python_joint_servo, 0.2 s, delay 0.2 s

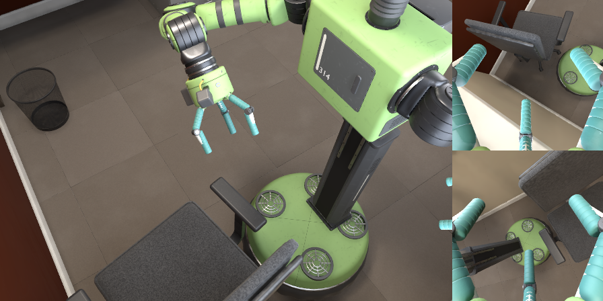R joints 70 36 -47 117 -80 79 -17, 411 4 1197, 1 72 -69, 100 4 5, 102. L joints 102 127 -58 124 -36 90 -25, 235 359 1279, 50 -57 -65, -66 -74 14, 102. Torso joints 809. Camera 662 383 1856, -29 -46 -84, -84 54 -1
right.servo_j([1.224, 0.631, -0.821, 2.033, -1.399, 1.386, -0.297])
right.gripper.move(0.102)
left.servo_j([1.780, 2.216, -1.012, 2.162, -0.634, 1.569, -0.430])
left.gripper.move(0.102)
torso.move(0.809)

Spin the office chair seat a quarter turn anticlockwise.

right.servo_j([1.320, 0.441, -1.051, 2.164, -1.766, 1.415, 0.306])
left.servo_j([1.781, 2.217, -1.013, 2.162, -0.634, 1.569, -0.431])
